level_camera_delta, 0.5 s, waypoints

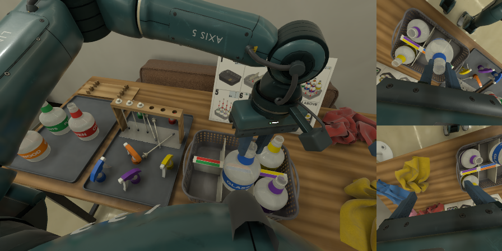R 390 258 162, 0 100 0, -97 0 26, 110. L 132 313 217, -1 100 0, -99 -1 -14, 25. Base. Head 15 48. Camera 1376, 0 74 67, 100 0 0

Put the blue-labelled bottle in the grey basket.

R499499500 L510506499500500499494 B500500500
